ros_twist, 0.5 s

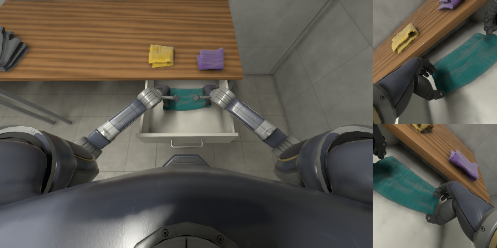R 487 -108 736, 5 8 -100, 100 7 5, 57, tips 15 12 124, 21 83 125, 4 84 125, -13 84 122, -27 86 109. L 488 106 735, 5 -9 -99, -100 7 -6, 56, tips 15 -11 125, 21 -81 126, 4 -82 126, -13 -82 122, -28 -85 109. Base. Head 0 69. Camera 88 0 1378, 36 0 -93, 0 -100 0

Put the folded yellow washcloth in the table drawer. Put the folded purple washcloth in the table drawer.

right_twist: {linear: {x: -0.006, y: -0.030, z: 0.156}, angular: {x: -0.05, y: -0.06, z: -0.04}}
right_gripper: {position: 0.059}
right_thumb: {thumb_x: 0.000, thumb_y: 0.000, thumb_z: 0.000}
right_index: {index_x: 0.000, index_y: 0.000, index_z: 0.000}
right_middle: {middle_x: 0.000, middle_y: 0.000, middle_z: 0.000}
right_ring: {ring_x: 0.000, ring_y: 0.000, ring_z: 0.000}
right_little: {little_x: 0.000, little_y: 0.000, little_z: 0.000}
left_twist: {linear: {x: 0.005, y: 0.029, z: 0.169}, angular: {x: 0.06, y: 0.05, z: -0.04}}
left_gripper: {position: 0.050}
left_thumb: {thumb_x: 0.000, thumb_y: -0.003, thumb_z: 0.000}
left_index: {index_x: 0.000, index_y: 0.008, index_z: -0.001}
left_middle: {middle_x: 0.000, middle_y: 0.008, middle_z: 0.000}
left_ring: {ring_x: 0.000, ring_y: 0.002, ring_z: 0.000}
left_little: {little_x: 0.000, little_y: 0.004, little_z: 0.000}
cmd_vel: {linear: {x: 0.000, y: 0.000}, angular: {z: 0.000}}
head: {pan: 0.00, tilt: 0.00}
